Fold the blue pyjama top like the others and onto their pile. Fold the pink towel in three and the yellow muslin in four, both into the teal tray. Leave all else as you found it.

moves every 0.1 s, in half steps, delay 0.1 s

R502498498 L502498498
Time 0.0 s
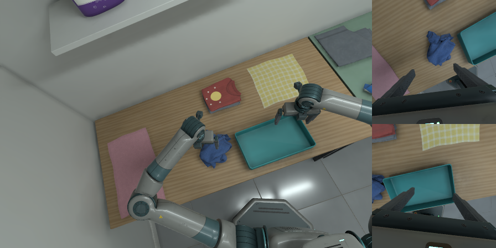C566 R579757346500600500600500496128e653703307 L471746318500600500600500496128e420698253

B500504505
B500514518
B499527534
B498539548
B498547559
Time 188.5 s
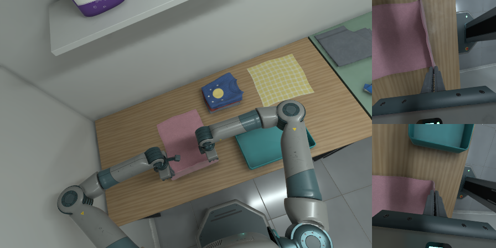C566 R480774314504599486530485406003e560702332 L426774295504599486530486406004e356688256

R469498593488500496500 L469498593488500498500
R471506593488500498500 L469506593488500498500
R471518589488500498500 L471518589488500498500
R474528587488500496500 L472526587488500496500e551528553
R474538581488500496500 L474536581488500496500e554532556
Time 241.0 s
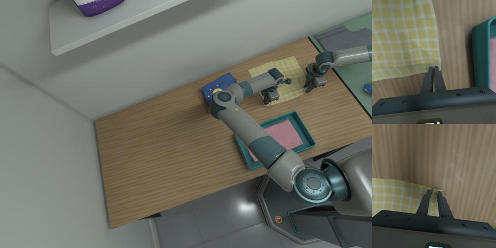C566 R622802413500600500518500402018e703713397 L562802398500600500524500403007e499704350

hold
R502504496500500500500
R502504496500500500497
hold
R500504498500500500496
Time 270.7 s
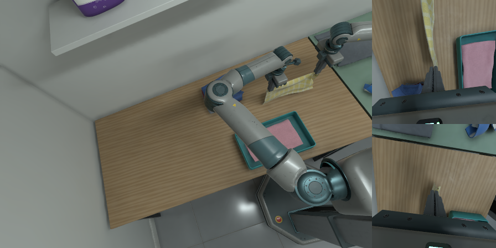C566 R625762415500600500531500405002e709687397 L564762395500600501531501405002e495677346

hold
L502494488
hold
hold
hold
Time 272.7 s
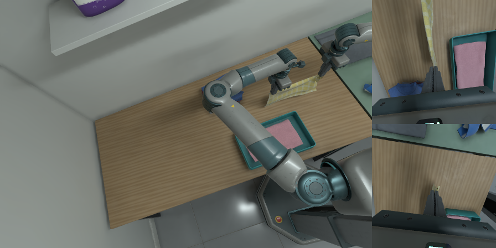C566 R626759410500600499531499405002e710686397 L565759390500600500531500405002e494676345

R500514500 L500514500
R500530502 L498530502
R500542506 L496542506e506520508
R498546512 L494546510e508524510
R493546522498500500500 L491544522498500500500
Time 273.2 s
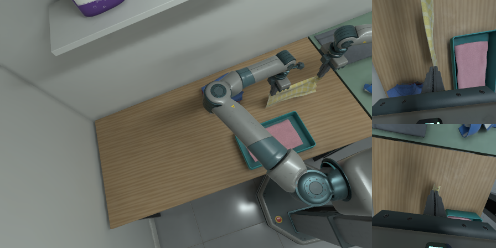C566 R626764411500600499531499405002e709690397 L564764391500600500531500405002e495679346

R489544534494500498500 L489544532494500498500
R485544546492500496500 L485544546490500498500
R482544554490500496500 L480542553488500496500
R480542557488500496500 L478542557488500496500
R482542556488500496500 L480542555488500496500
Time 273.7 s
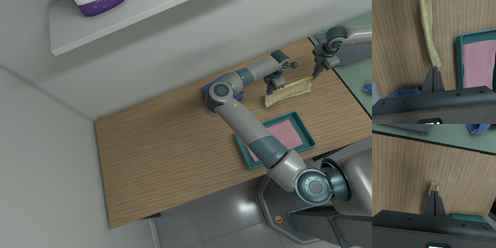C566 R623773419502600494531493405002e702695399 L562773399502600494530493405002e498686350

R482540554488500496500 L482542554488500496500
R483542552488500496500 L483542552488500496500
R483544552488500496500 L481544551488500496500
R483546552488500496500 L483546552488500498500
R483552552486500496500 L481552551486500498500
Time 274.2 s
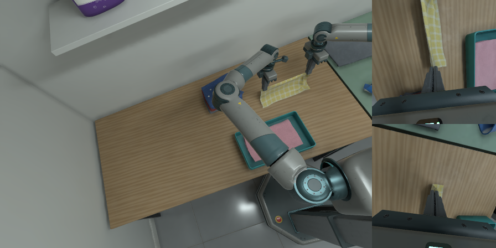C566 R620782430505599484531483406002e689702401 L558782410505599484530484406002e505695355

R485556552486500494500 L483556552486500496500e573552540
R485560550486500494500 L483558550484500496500
R487560544486500494500 L485558544484500496500
R489554536488500496500 L487554536486500496500
R491546528490500496500 L491546528490500498500
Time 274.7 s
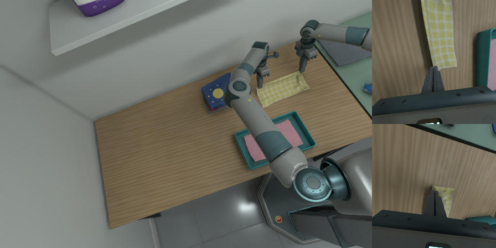C566 R616794441509596473530471409002e668711399 L555793421509596473529472409002e520706363

R493538522492500496500 L493538520492500498500
R496530512494500496500 L496530512494500498500
R500518502496500496500 L498520506496500500500
hold
hold
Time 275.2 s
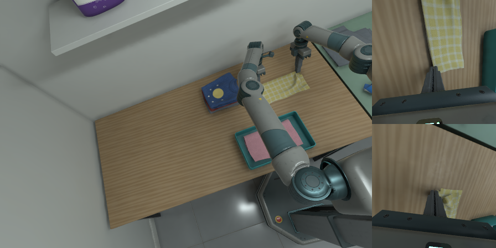C566 R615801445510594467529466411002e648716394 L553801425511594468529466410002e531713365

hold
hold
hold
hold
hold
R502496498506500502510 L498496500504500502510
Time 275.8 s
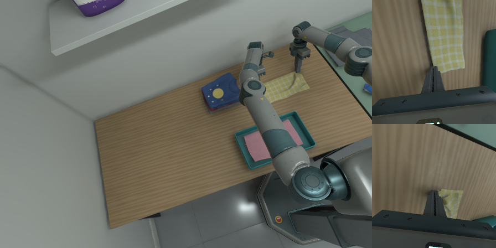C566 R615801445511594467529465411002e647717394 L553801425510594468529466410002e532713366

R502494500510500504520 L498494502510500502520
R500494504516500506500 L496494506516500504500
R498498506518500507500 L496496510518500505500
R496496512520500507500 L496496514518500507500
R494496516520500507500 L493496518520500507500
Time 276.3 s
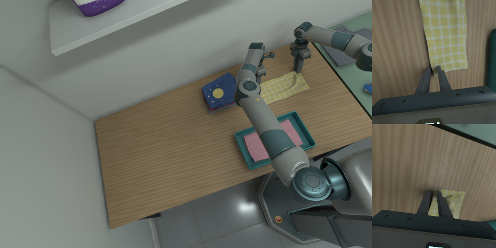C566 R615801447509597476530475408022e661714398 L553800427507597476530475408022e525710364

R493496520520500509500 L493496522522500507500
R491494522522500509503 L491494524522500507503e484484498
R493478520524500509500 L493478520524500507500
R496458512526500509507 L498458512526500507510
R502442494520500509500 L502444494522500507500
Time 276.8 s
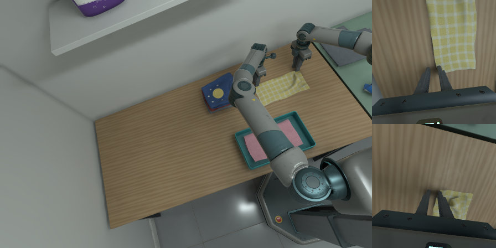C566 R613798452504600492531491405032e672710400 L551798432502600492531491405032e518704362

R507436476514500506508e566454508 L509438476516500504508
R511436466510500504500 L511438466510500502500
R513442462506500502500 L511442464
R509458472 L509458472504500500500
L505474482
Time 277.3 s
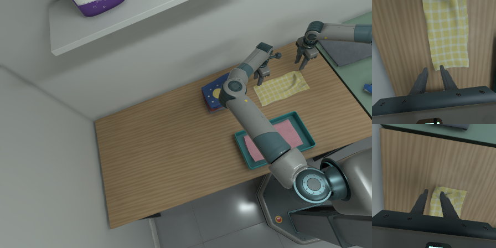C566 R615787447501600500531500405040e684701401 L553787427500600500531500405040e509695357

R502490492
hold
hold
hold
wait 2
R500498496
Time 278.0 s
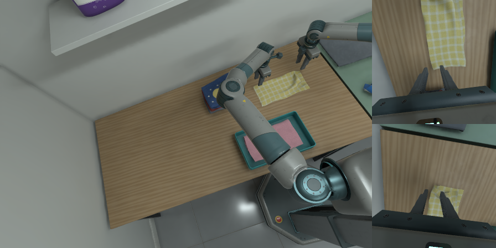C566 R615786446501600499531499405040e685701401 L553786426500600500531500405040e508694357

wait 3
R500494498500516500503 L509496478500486500503e498492500
R500490498500530500504 L515492460500472500504
R498488500500540500500 L520490445500460500500
R498488498498544498500 L522490439500454500500
R496490498498546498500 L524492441498454500500
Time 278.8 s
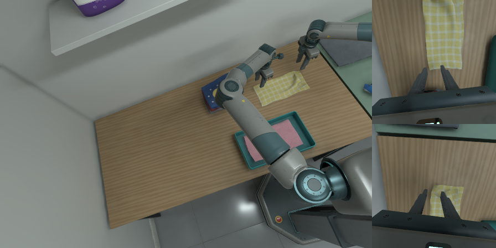C566 R615785446501600499516499401044e685700401 L555785420500600500544501410044e505692355

R494492498498548498504 L524492445498452500504
R494492498498548498500 L523494449498454498500e488490492
R494494498498548498500 L523494451500454498500
R494494498498548498500 L521494455500454500500
R492496496500548498504 L521496459500452500504
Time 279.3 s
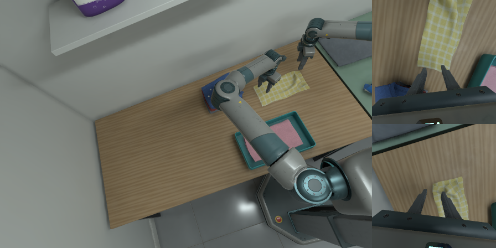C566 R614784446502600497483497401048e682699401 L560784410500600500571500429048e502689353

R492496496500548498500 L521496467498452500500
R492498496500546498500 L519498473498452500500
R492498496498546498500 L519498479498454500500e504498502
R490498494498546498500 L519500481500454500500e510498506
R488500492498546498500 L518500485500454500500e510498506
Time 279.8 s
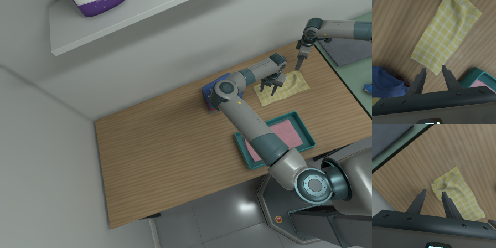C566 R612784446502600495452497412052e680699401 L563784404500600500590500456052e502688353

R486500492500548496500 L520502487500452500500e510500506
R484502492500548496500 L522502489500452500500
R482506489500548496500 L522504491500454500500
R480506489500546498500 L524506493500454500500
R478508487500546498500 L526508495500454500500
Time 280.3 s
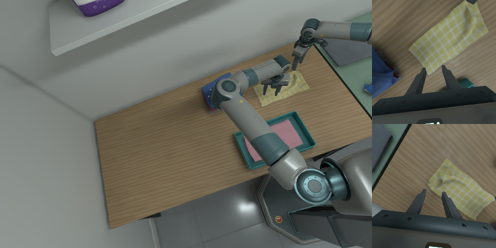C566 R609784444502600494426498432052e676700401 L567784402500600500599500487052e504688354

R476508487500546496500 L530510497500452500500
R472510485498546496500 L530510499500452500500
R468512485498546496500 L532512501500454500500
R466514483500544498500 L534512503500456498500e529512519
R461516481500532498500 L540516507500468498500
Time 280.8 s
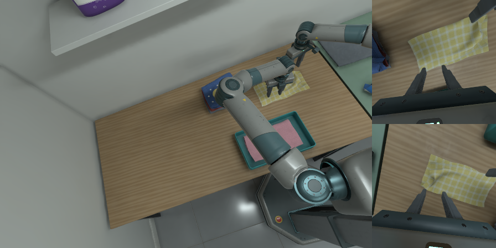C566 R603787442503600492409499459052e671702401 L573787402500600499598501520052e508690357

R455518477 L544520511
R443526474 L554528516
R431532470 L561532522
R421538466 L569538526
R419538466 L571538526
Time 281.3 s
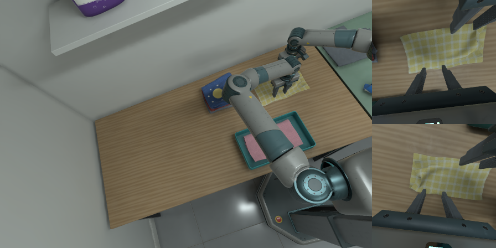C566 R592792438503600492405500469052e660706399 L583792405500600499595500530052e518695362

R439526472 L554530518
hold
hold
L506500500502500500500
hold
